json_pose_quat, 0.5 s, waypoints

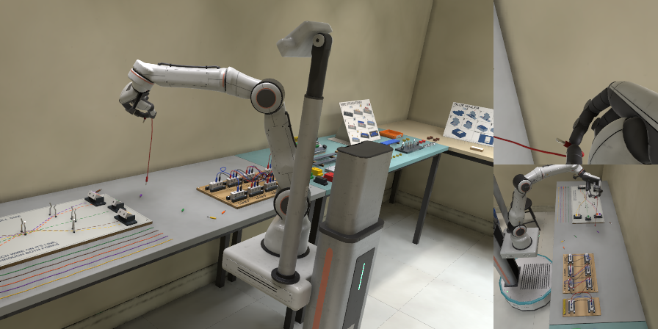R 680 140 356, 14 -74 -66, 98 20 -1, 0, tips 26 54 155, 29 75 157, 9 64 89, -15 61 80, -31 59 72. Base. Camera -766 1263 785, 61 -73 -31, -74 -66 12
{"arm": {"position": [0.680, 0.140, 0.356], "rotation": [0.317, 0.577, 0.705, -0.264], "gripper": 0.000, "thumb": [0.026, 0.054, 0.155], "index": [0.029, 0.075, 0.157], "middle": [0.009, 0.064, 0.089], "ring": [-0.015, 0.061, 0.080], "little": [-0.031, 0.059, 0.072]}, "base": [0.000, 0.000, 0.000]}

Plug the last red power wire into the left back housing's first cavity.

{"arm": {"position": [0.748, 0.040, 0.354], "rotation": [0.392, 0.533, 0.685, -0.305], "thumb": [0.028, 0.068, 0.148], "index": [0.029, 0.063, 0.149], "ring": [-0.015, 0.061, 0.079], "little": [-0.031, 0.059, 0.073]}}
